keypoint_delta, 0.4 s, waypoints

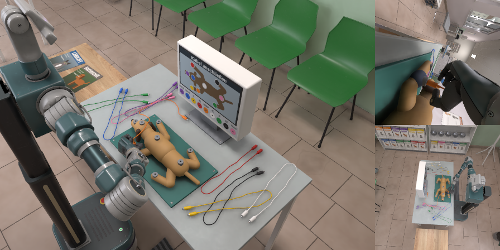R -232 1125 923, 30 43 85, -95 5 30, 13, tips 17 28 107, 17 67 108, 7 44 74, -10 40 66, -22 39 59. Base. Camera 1209, 0 74 67, 100 0 0

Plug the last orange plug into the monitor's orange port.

R530454485447510516435509499t500500500i500500500m500500500r500500500l500501500 B500500500
